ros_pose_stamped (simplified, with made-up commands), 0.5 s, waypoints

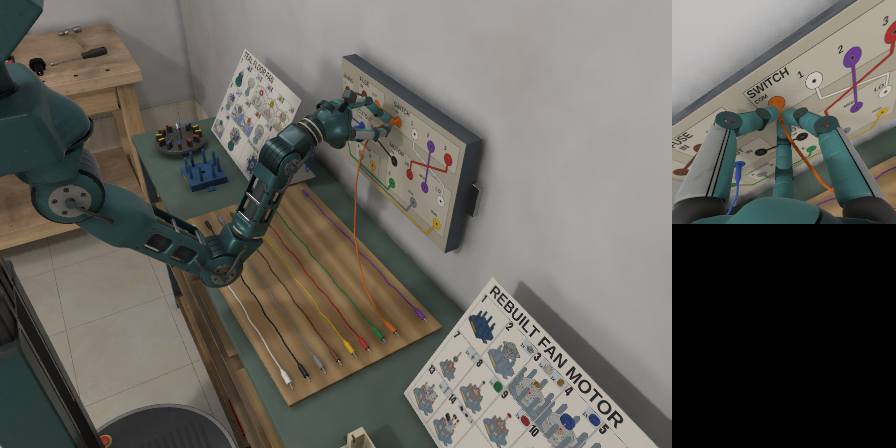R 694 -13 1218, 96 -14 -22, -26 -49 -83, 1, tips 0 -16 152, 5 3 151, -4 2 151. Base. Camera 120 -834 1766, 38 67 -63, 88 -48 2
pose: {position: {x: 0.6944, y: -0.0130, z: 1.2177}, orientation: {x: -0.653, y: 0.430, z: -0.564, w: 0.265}}
gripper: {position: 0.0008}
thumb: {thumb_x: 0.0000, thumb_y: -0.0156, thumb_z: 0.1518}
index: {index_x: 0.0048, index_y: 0.0027, index_z: 0.1509}
middle: {middle_x: -0.0043, middle_y: 0.0025, middle_z: 0.1507}
base: {forward: 0.0000, left: 0.0000, turn_left: 0.000}

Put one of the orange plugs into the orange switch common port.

pose: {position: {x: 0.6921, y: -0.0135, z: 1.2178}, orientation: {x: -0.654, y: 0.431, z: -0.563, w: 0.265}}
gripper: {position: 0.0116}
thumb: {thumb_x: 0.0000, thumb_y: -0.0170, thumb_z: 0.1529}
index: {index_x: 0.0148, index_y: 0.0088, index_z: 0.1530}
middle: {middle_x: -0.0143, middle_y: 0.0085, middle_z: 0.1527}
base: {forward: -0.0003, left: 0.0000, turn_left: 0.000}
